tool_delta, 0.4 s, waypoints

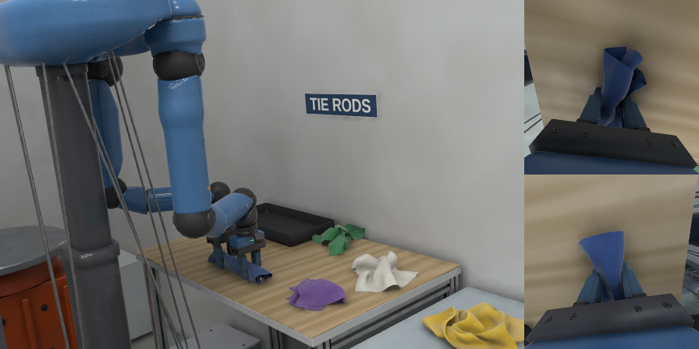R -96 669 1696, 1 100 0, -81 1 -59, 35. L -176 670 1807, 0 100 0, 81 0 59, 35. Base. Camera 1544, -2 22 98, 100 9 0

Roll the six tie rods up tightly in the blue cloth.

R499501501499500499490 L500501499499500499494 B500500500
